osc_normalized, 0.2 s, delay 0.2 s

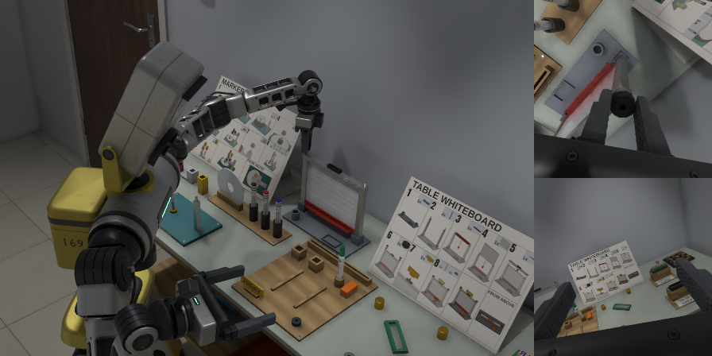R 345 -298 480, 81 58 -7, 57 -82 -10, 110. L 373 631 236, 1 0 -100, 18 98 0, 25. Base. Camera 468 -1180 1310, -10 83 -55, 99 13 2

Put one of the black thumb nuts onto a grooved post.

[0.000, 0.000, 0.000, 0.000, 0.000, 0.000, -1.00, 0.000, -0.001, -0.032, 0.000, 0.000, 0.000, 0.63, 0.000, 0.000, 0.000]
